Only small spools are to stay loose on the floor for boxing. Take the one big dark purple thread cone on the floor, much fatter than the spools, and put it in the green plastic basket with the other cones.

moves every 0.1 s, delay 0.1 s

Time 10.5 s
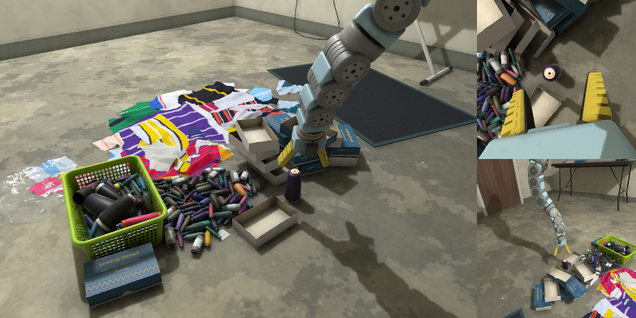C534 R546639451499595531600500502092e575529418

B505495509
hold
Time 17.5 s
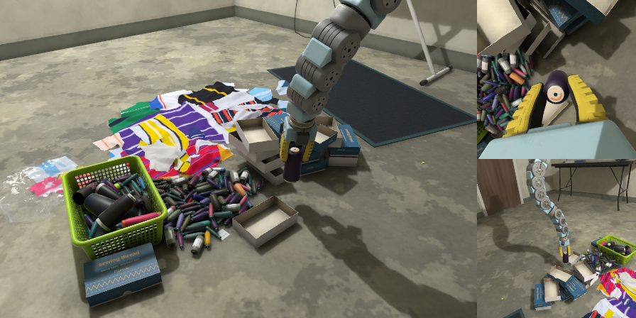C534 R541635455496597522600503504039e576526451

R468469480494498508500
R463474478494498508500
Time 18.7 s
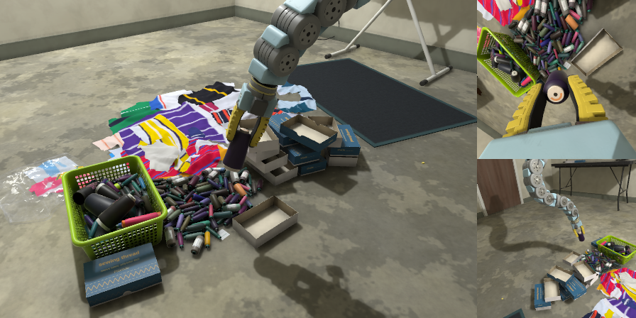C534 R503608431467594498594533504039e570519454

hold
hold
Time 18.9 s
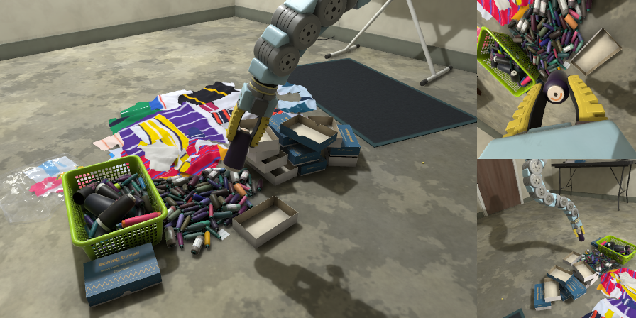C534 R503608431467594498594533504039e570519454

B504497504
B509491510
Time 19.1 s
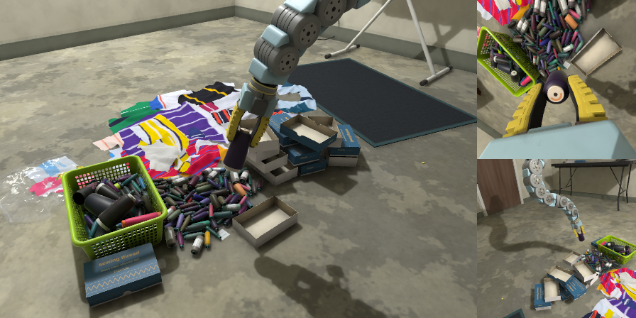C534 R503608431467594498594533504039e570519454

B514485515
B519480520
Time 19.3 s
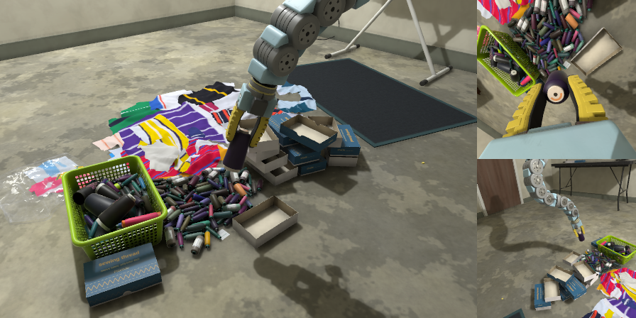C534 R502608431467594497594533505039e568519455

R499500501 B524474526
B528469531
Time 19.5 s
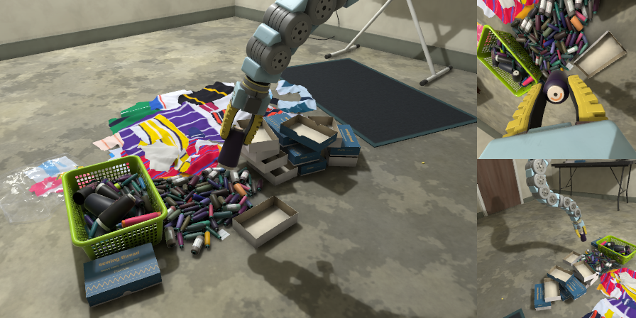C534 R498608434467594496594533508039e564519460

B531464535
B534459538
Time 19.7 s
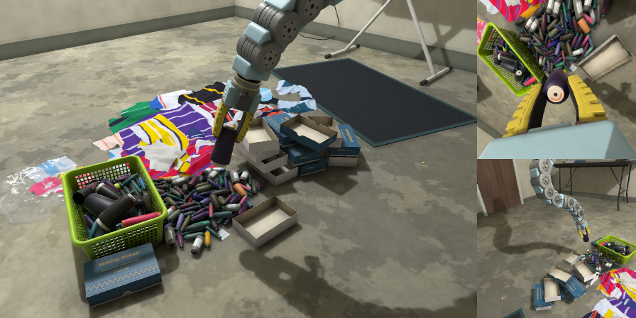C534 R493608437467594495593533513039e557520466

B536454541
B537450545
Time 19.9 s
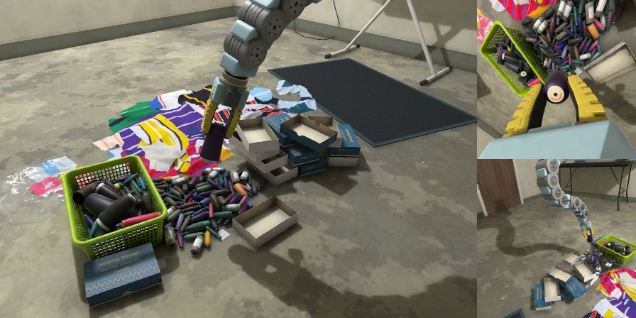C534 R485608441468594493593533518039e548520474

B537446547
B536442549
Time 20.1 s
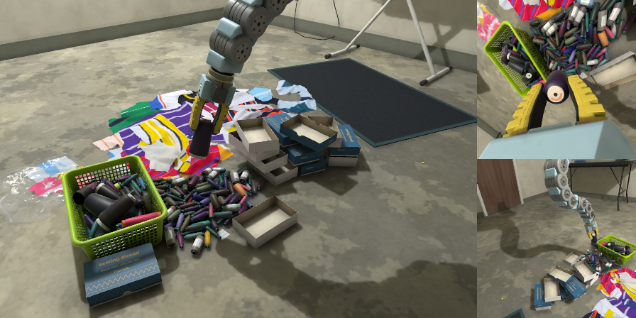C534 R477608447468594491591533524039e537520483

B535439550
B533438550
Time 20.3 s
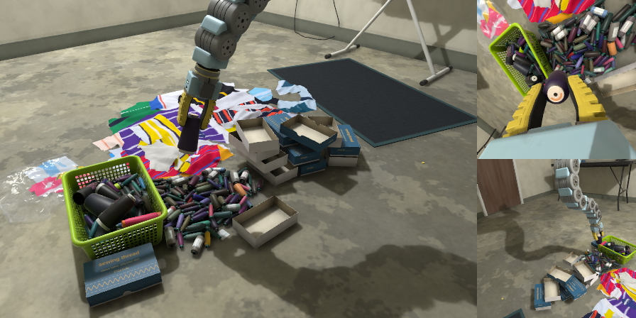C534 R468608453469594489589533531039e526520494

B530437549
B527437549
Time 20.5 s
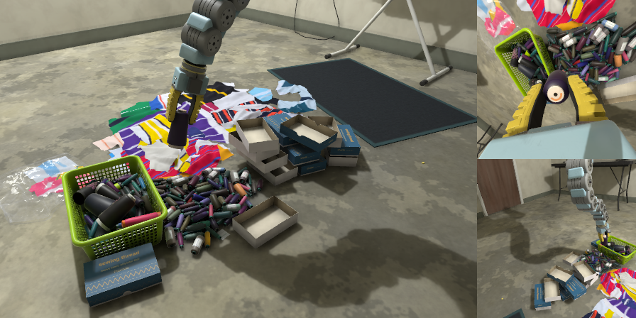C534 R459608460470594486586533538039e514520505

B525438548
B521441545
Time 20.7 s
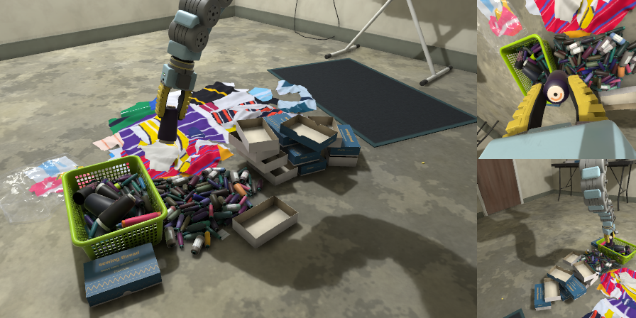C534 R452608466471594484583533544039e502520515

B517444542
B514448539
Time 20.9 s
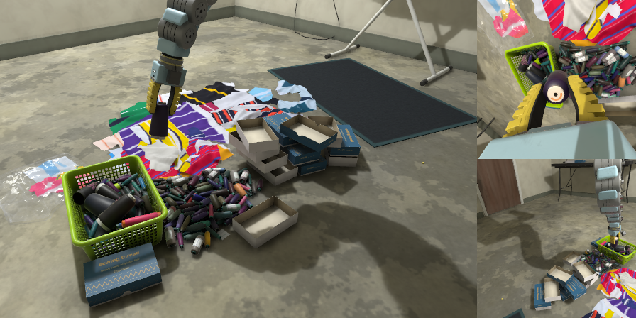C534 R444608472472594482580533550039e491519525

B511453536
R500500499 B508458532
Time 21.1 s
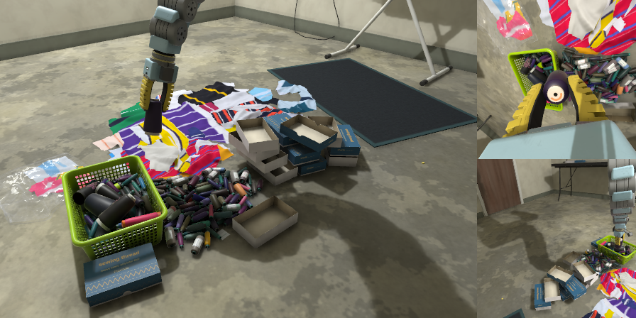C534 R439608477473594480577533555039e482519533

B506464527
B505471521
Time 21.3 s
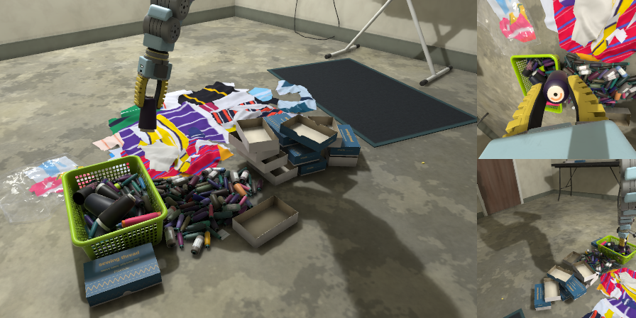C534 R434608482474594479574533559039e475519539

B503479516
B501486511
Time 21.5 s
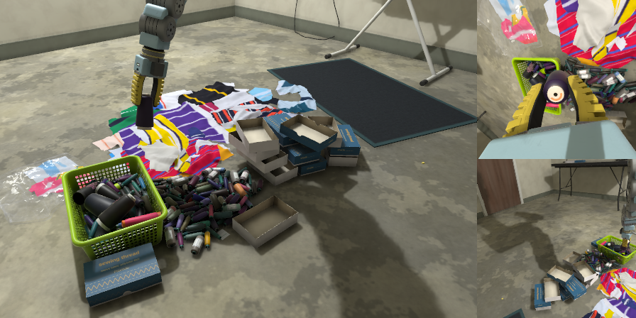C534 R431608485475594478572533561039e470520544

B501493506
hold
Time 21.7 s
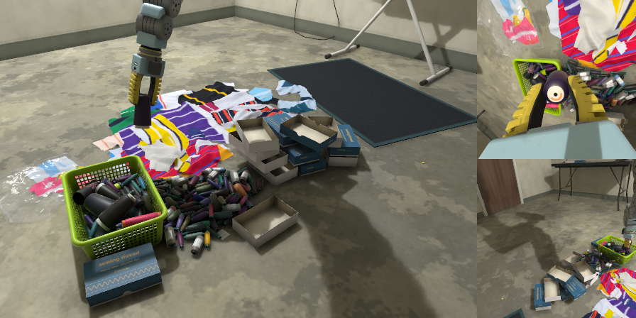C534 R429608486476594478571533563039e467519546

hold
hold
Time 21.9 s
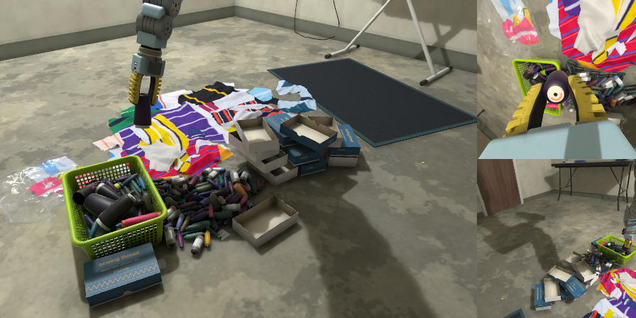C534 R429608486476594477570533563039e467519546

hold
hold
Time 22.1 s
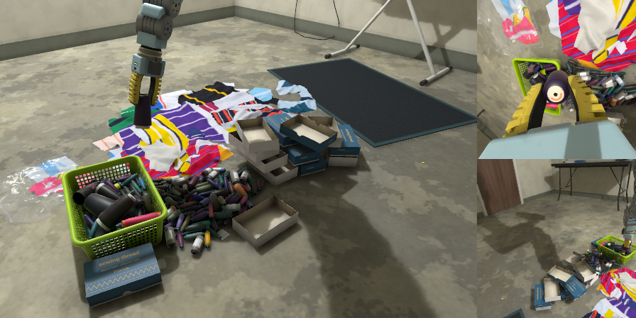C534 R430608486476594477571533563039e467520546

hold
hold
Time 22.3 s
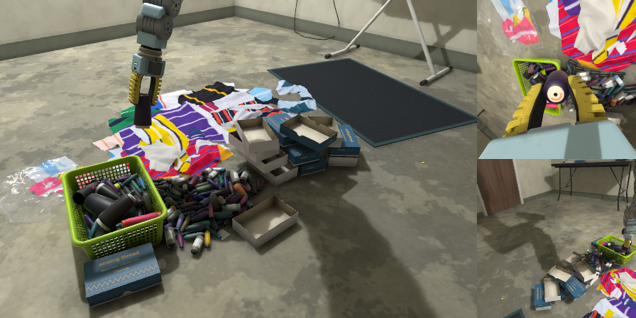C534 R429608486476594477571533563039e467519546

R500501498
R496504489498498498500
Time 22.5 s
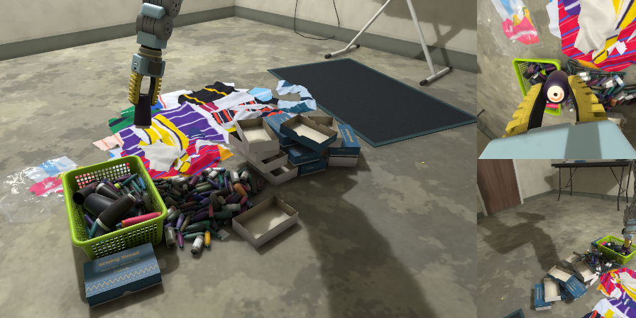C534 R429608486476594477571533563039e467520546

R492509477496496495500
R487514466494495492500
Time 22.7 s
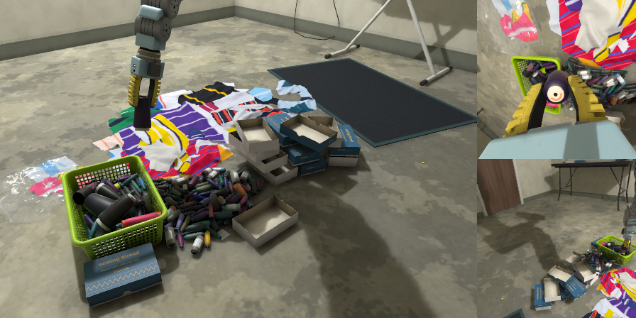C534 R429610483478594475570533563039e465520545

R485516457492494490500
R486517456492493490500
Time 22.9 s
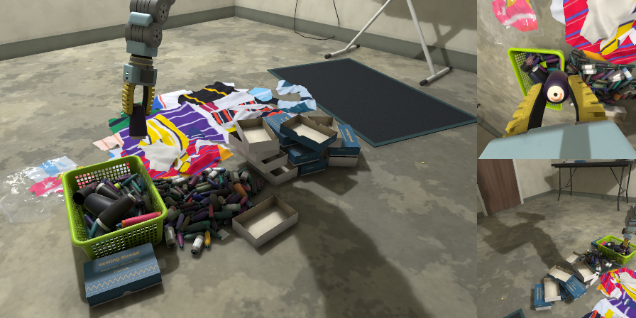C534 R426613475486594469569532565039e456522542

R486516457492493491500
R489518466493494492500e465507468
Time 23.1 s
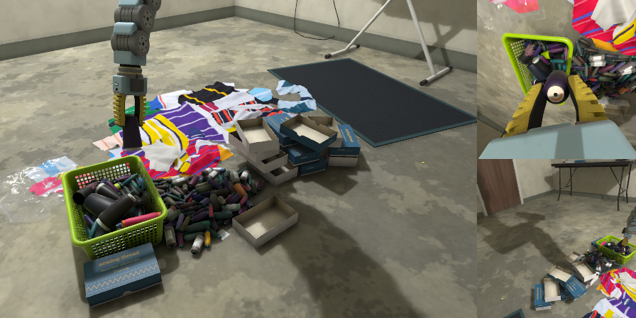C534 R423618465495593463568530566039e444524535

R491519473494495493500e481509468
R494520479495496494500e488510468
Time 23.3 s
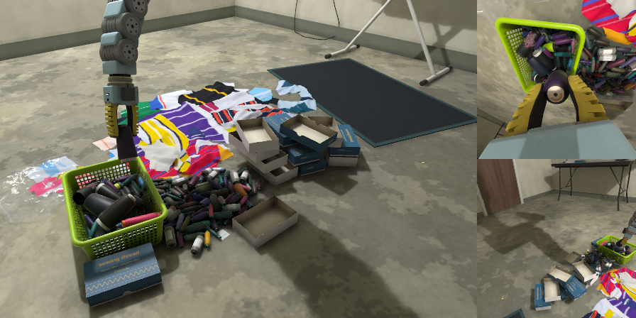C534 R420622458502591458567530568039e435525528

R495521484496497495500
R496521487497498497500
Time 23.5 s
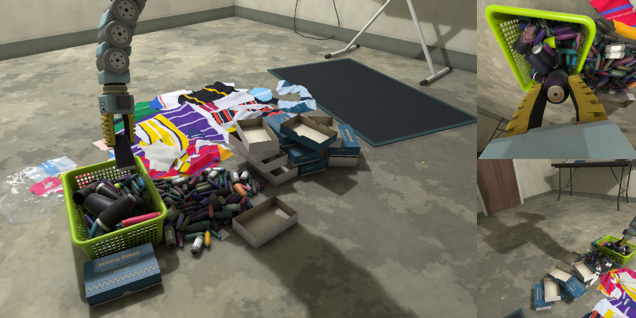C534 R418626454507589455566530569039e432527521

R498522492499498498500
R500520495500499499500
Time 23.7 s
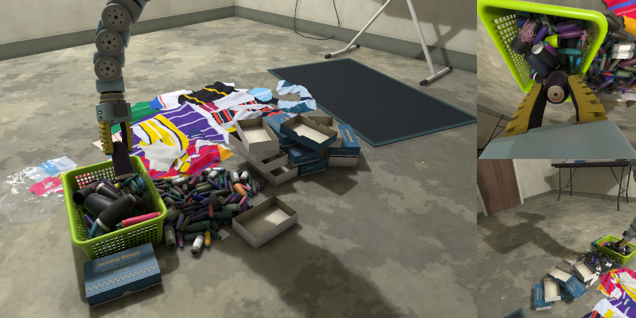C534 R417631451510587452566530569039e432530514

R499517497
R499515500
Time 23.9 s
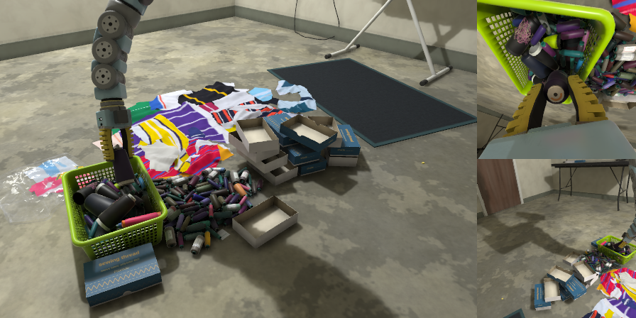C534 R417635450510587452566530569039e432531507

R500511500501499500500
R500506499
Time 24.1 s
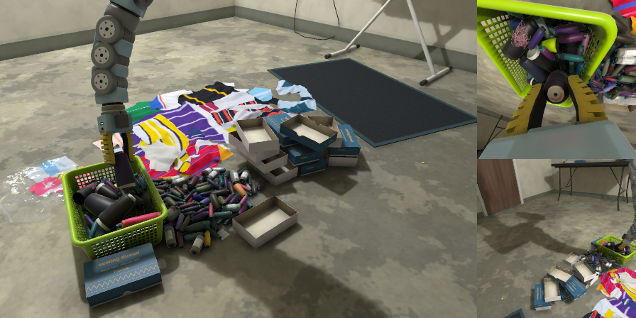C534 R417638450510587452566530569039e432532502

hold
hold
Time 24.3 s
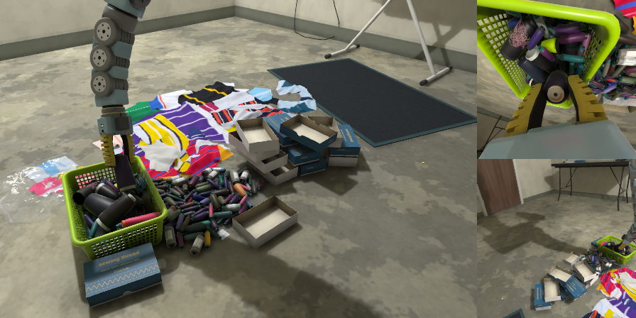C534 R417639450511587453566530569039e431532498

hold
R500500500500500500519
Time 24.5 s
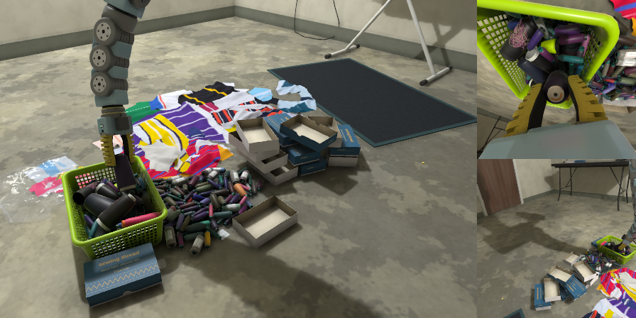C534 R417639450511588453566529569039e430532498

hold
hold
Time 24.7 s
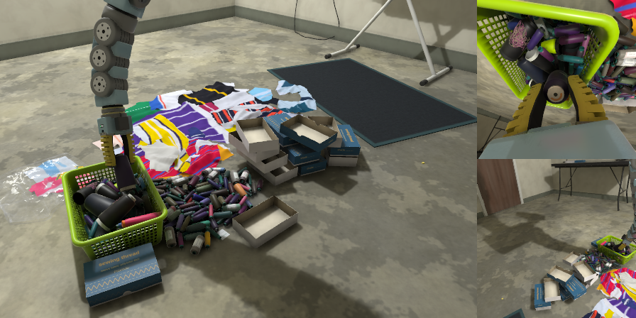C534 R417639450511588453566529569042e430532498

hold
R499498501
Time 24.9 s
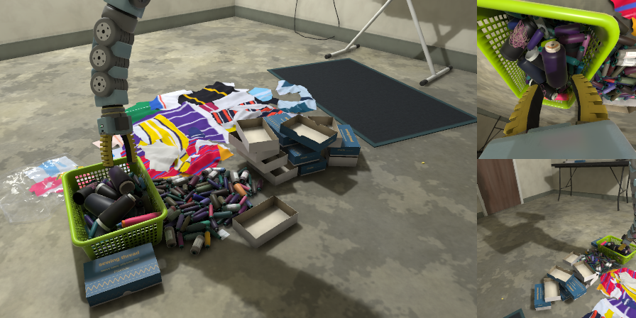C534 R417639450511588453566529569053e430532498

R499491501
R500483501
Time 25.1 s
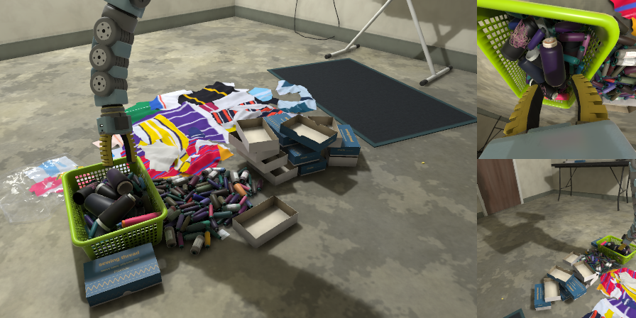C534 R417638450511588453566529569053e431532498

R502478502
R501473501
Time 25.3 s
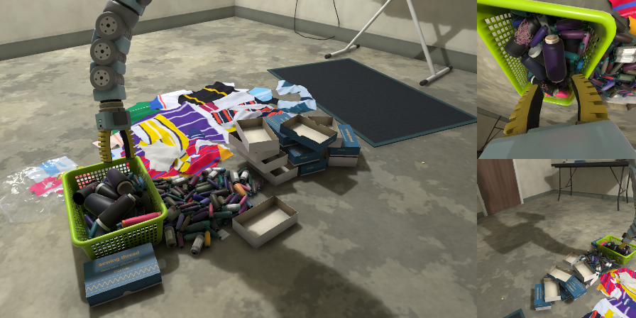C534 R417634450511588454566529570053e431531505

R501471499499501500539
R503472502501501502500
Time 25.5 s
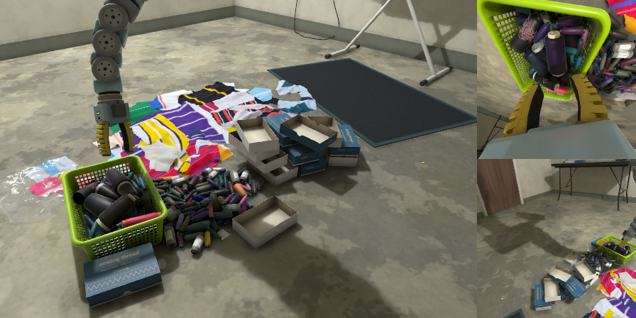C534 R417628450510588454566529570053e430529512

R505474506502501505500e502489527
R506474507503501506500
